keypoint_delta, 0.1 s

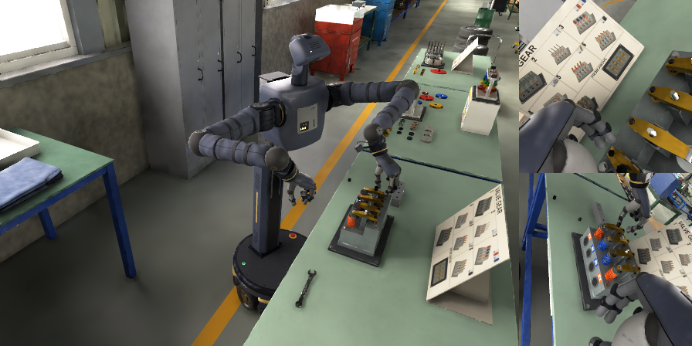R 154 735 1016, 0 100 0, 90 0 43, 24, tips 15 27 124, 23 66 126, 7 66 126, -10 40 66, -21 39 59. L 503 794 1191, 0 100 1, -62 0 79, 27, tips 10 -24 124, 24 -66 125, 7 -67 125, -10 -40 66, -21 -39 60. Base. Camera 1823, 1 53 85, 100 -3 0

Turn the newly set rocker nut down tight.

R499501499505499502497499498t500500500i500500500m500500500r500500500l500501500 L496500491504500495496500506t504493499r500500500l500500500 B500500500
